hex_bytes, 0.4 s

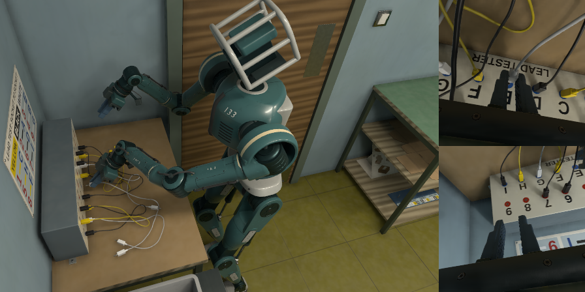R -398 932 1095, -62 75 -21, 32 1 -95, 22. L -405 1111 880, -64 74 -21, 31 0 -95, 12. Base. Camera 1176, 6 70 71, 100 -8 0

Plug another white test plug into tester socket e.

800800800800800800CCF7528028B4800800800FFF800800800
